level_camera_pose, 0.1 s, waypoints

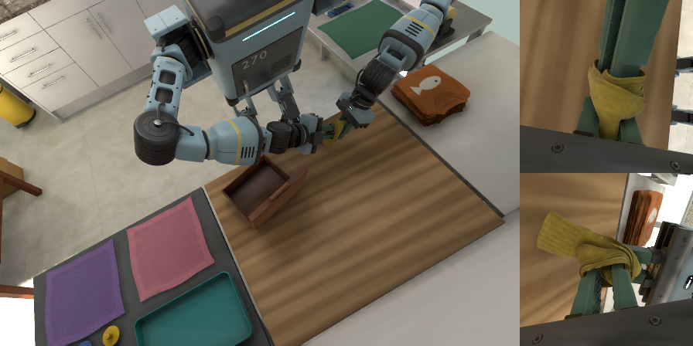R 92 711 511, 78 51 37, 26 -80 54, 13. L 112 738 519, -46 87 -19, -39 -1 92, 12. Base. Camera 817, -17 87 47, 98 19 0
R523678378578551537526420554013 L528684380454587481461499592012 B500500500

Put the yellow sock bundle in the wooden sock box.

R523677378578551536527420554010 L527684380453586481461500592007 B501500500
